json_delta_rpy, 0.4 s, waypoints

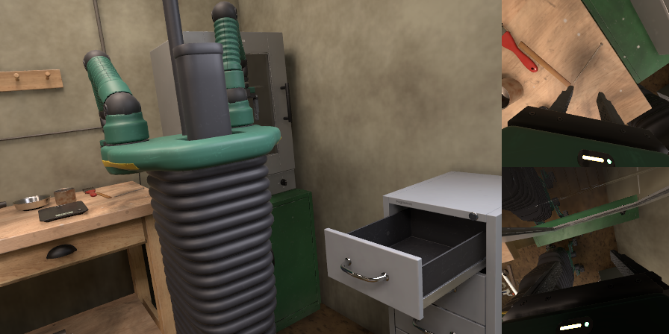R 339 -394 414, 0 0 -100, 0 -100 0, 110. L 568 171 256, -1 0 -100, -76 -65 0, 54. Base. Camera -1116 408 480, 86 -47 -17, -50 -86 -11

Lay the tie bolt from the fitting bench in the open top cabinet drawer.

{"right": {"position": {"x": 0.0, "y": 0.0, "z": -0.1}}, "left": {"position": {"x": 42.9, "y": -40.2, "z": -84.2}, "rotation": {"roll": 0.2, "pitch": -0.2, "yaw": -21.8}, "grip": 0.40}}
